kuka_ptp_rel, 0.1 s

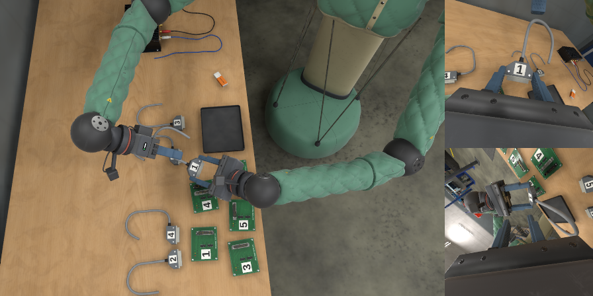R joints 66 39 -50 74 -65 104 34, 868 -257 270, -37 66 -66, -6 -72 -69, 36. L joints 48 10 -44 84 -97 64 -33, 845 -202 164, 1 -90 -45, -98 -11 19, 54. Torso joints 710. Camera 1081 9 1099, -32 -18 -93, -48 88 -1

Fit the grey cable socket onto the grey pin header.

R: PTP_REL {A1 -1.08, A2 -0.67, A3 -0.22, A4 -0.34, A5 1.31, A6 -0.33, A7 1.84}
R: GRIP(36.5)
L: PTP_REL {A1 -0.83, A2 0.27, A3 1.21, A4 0.13, A5 3.36, A6 1.41, A7 -3.74}
L: GRIP(40.0)
